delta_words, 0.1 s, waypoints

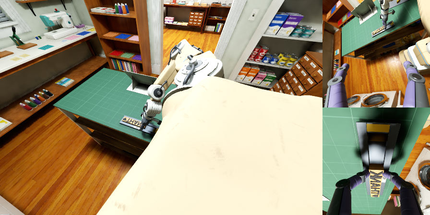R -114 610 361, -33 93 13, -36 1 -93, 27, tips 0 -22 145, 0 22 146. L -273 253 -27, -4 77 64, 76 43 -48, 126, tips 0 75 146, 0 -74 147. Base. Head -70 50. Camera 1504, 0 77 64, 100 0 0

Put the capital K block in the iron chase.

R down 1 tipaway 0 close 14t500526489i500462480 L right 0 tipaway 0 B500500500 E502500
